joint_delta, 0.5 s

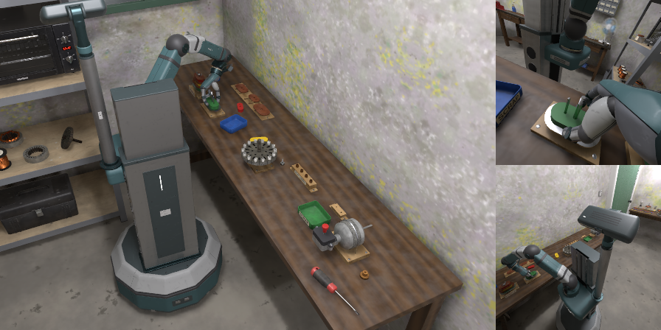R joints 57 40 84 100 -142, 257 -363 849, -43 -2 -90, -6 100 0, 27, tips 16 16 124, 15 70 125, 6 45 64. Torso joints 478. Base. Camera -1643 212 2035, 72 -29 -63, -37 -93 0

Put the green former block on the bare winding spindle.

R500480485535500520t500482500i500522500m500499504 B500500500
